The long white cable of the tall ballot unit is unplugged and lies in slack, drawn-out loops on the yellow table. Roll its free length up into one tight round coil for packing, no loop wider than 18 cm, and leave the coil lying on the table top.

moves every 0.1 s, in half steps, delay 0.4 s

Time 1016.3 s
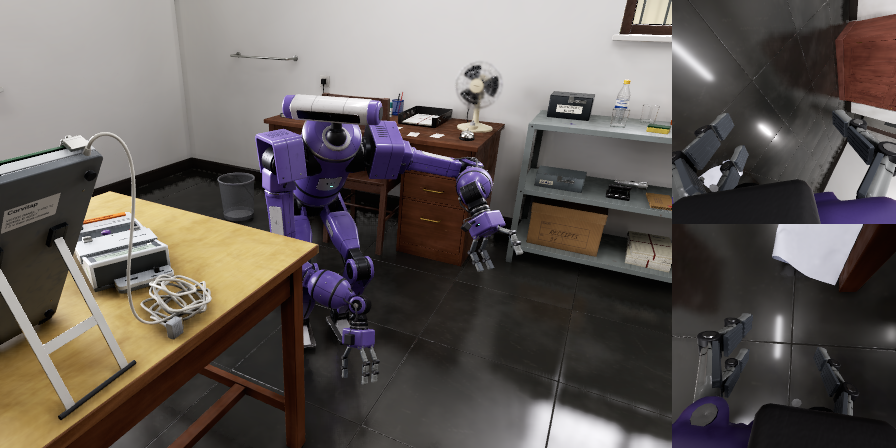C524 R521790586497587451424530558096e454711658 L634680593532571438550431447128e632641714

R499538498e494540489 L500536500e499546498
R500536500e493538488 L500536500e500544500
R502536499e492536484 L500536500e500542500
R501538497e495534487 L500536500e498542501
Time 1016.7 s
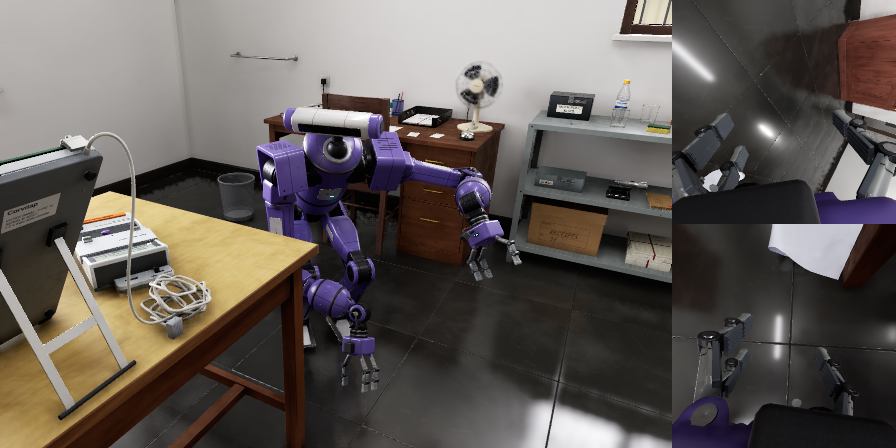C524 R521798586497587451424530558096e453721657 L634688593532571438550431447128e632651713

R499536498498500501500e497532491 L500534500e498540501
R500530500e491528486 L501530502e498534501
R500520500e491520486 L501522502e499526503
R500512500 L498512501
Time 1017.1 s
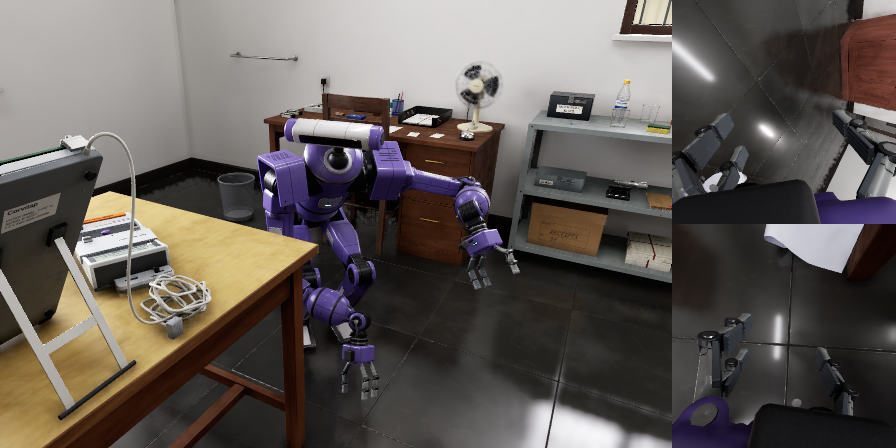C524 R521806586497587451424530558096e451729654 L634696593532571437550431447128e632661713

hold
L500502500
hold
hold
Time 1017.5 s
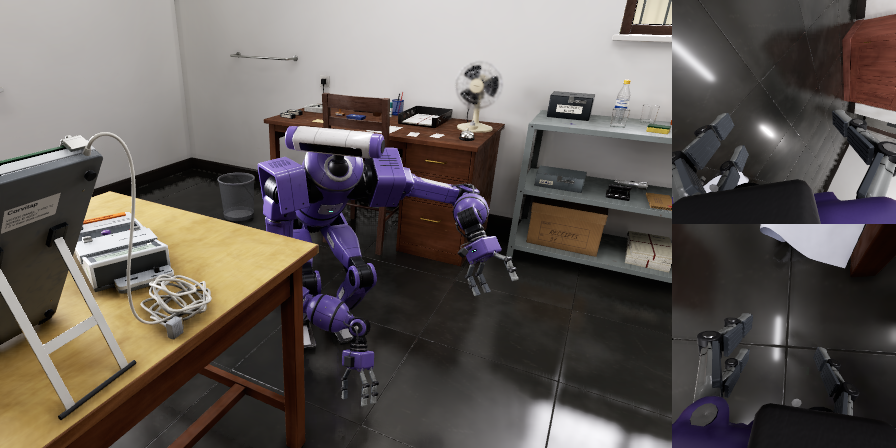C524 R521812585497586450424531558096e450735651 L634702593532571437550431447128e631668714

hold
E508510
E525535
E546566
E560587
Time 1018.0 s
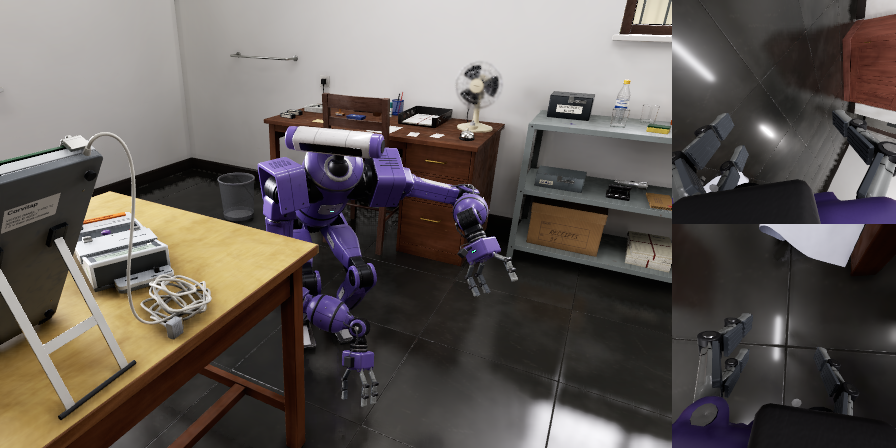C524 R521812586497587450424530558096e450736651 L634702593532571437550431447128e631669714

E561588
E545566
hold
hold
